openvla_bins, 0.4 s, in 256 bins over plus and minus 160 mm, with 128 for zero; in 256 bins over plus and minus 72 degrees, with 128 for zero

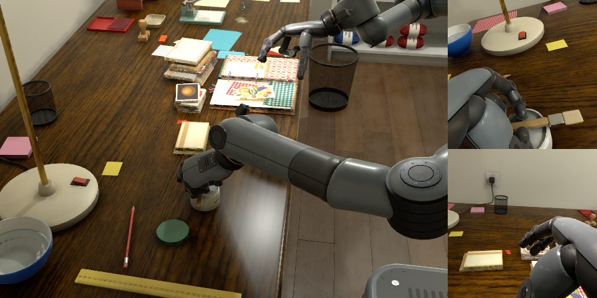R 141 -203 1299, -41 89 19, -83 -45 32, 88, tips 17 -6 124, 28 99 125, 6 100 125, -13 40 66. L -48 80 1154, 1 54 84, 98 -15 9, 3, tips 17 -31 107, 25 -56 109, 6 -45 66, -13 -42 59. Camera 1544, -1 -80 -59

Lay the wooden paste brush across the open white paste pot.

128 128 128 128 128 128 236 128 128 128 128 128 128 128 128 128 128 128 128 131 106 104 128 128 128 73 128 140 129 130 113 128 128 128 133 128 129 132
